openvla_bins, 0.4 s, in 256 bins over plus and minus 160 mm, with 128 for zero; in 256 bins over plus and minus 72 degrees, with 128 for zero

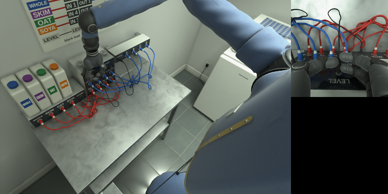R -298 -115 1003, -14 61 78, -71 49 -51, 2, tips 0 -14 158, 15 9 159, -15 13 160. Base. Camera 898, 10 -63 -77

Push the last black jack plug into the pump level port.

125 125 129 128 128 128 0 128 129 128 128 127 128 128 127 128 128 128 128
